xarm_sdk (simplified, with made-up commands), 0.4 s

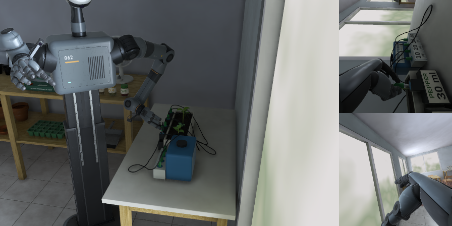R 504 -207 637, 72 51 -47, 69 -58 44, 96, tips 17 -13 122, 29 106 123, 6 107 125, -18 107 121. L 66 390 135, 32 76 -57, -94 19 -28, 1, tips 17 -34 124, 25 -58 125, 6 -45 64, -14 -43 56. Base. Camera 1576 -243 997, -82 37 -43, 41 91 1
right.set_servo_cartesian([504.2, -206.7, 636.5, 137.3, -49.9, 85.3])
right.set_gripper_position(850)
right.move_thumb(16.8, -12.7, 121.9)
right.move_index(29.1, 106.0, 123.5)
right.move_middle(5.6, 107.0, 124.6)
right.move_ring(-18.0, 106.8, 121.1)
left.set_servo_cartesian([65.7, 389.7, 135.1, -153.5, 50.6, -80.4])
left.set_gripper_position(7)
left.move_thumb(17.1, -34.3, 123.7)
left.move_index(24.5, -58.5, 124.8)
left.move_middle(5.6, -44.7, 63.6)
left.move_ring(-13.6, -43.1, 56.4)
base.move(0.0, 0.0, 0.0)

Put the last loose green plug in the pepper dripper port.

right.set_servo_cartesian([504.3, -206.9, 636.4, 137.3, -49.9, 85.3])
left.set_servo_cartesian([67.0, 391.2, 133.4, -153.6, 50.5, -80.5])
left.set_gripper_position(0)
left.move_thumb(20.1, -43.3, 121.3)
left.move_index(23.5, -49.4, 121.7)
left.move_middle(5.6, -44.7, 63.5)
left.move_ring(-13.5, -43.2, 56.3)
